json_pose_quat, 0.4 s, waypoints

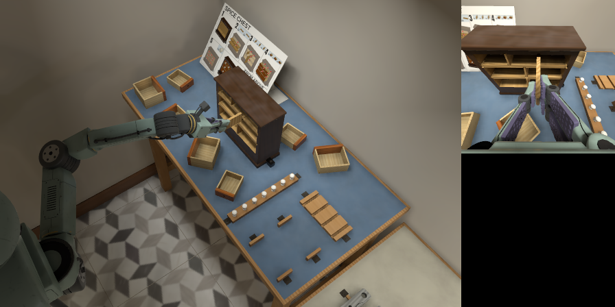R 888 164 236, 82 1 -57, 1 -100 0, 7. Base. Camera 386 -595 1339, 34 47 -82, 81 -58 0
{"arm": {"position": [0.888, 0.164, 0.236], "rotation": [0.002, -0.886, -0.002, -0.463], "gripper": 0.007}, "base": [0.000, 0.000, 0.000]}

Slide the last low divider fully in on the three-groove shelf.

{"arm": {"position": [0.892, 0.163, 0.235], "rotation": [-0.002, -0.887, -0.001, -0.461], "gripper": 0.000}}
